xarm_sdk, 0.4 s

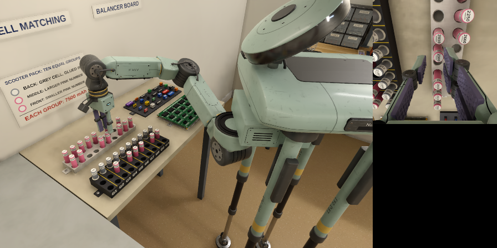R 691 -108 99, -1 1 -100, 85 -53 -2, 27. Base. Camera 390 609 668, -1 -80 -60, -100 -2 4
arm.set_servo_cartesian([690.7, -108.3, 99.2, -179.1, 0.0, 57.7])
arm.set_gripper_position(194)
base.move(0.0, 0.0, 0.0)

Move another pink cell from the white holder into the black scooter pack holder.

arm.set_servo_cartesian([694.7, -111.3, 96.4, -179.7, 0.0, 57.7])
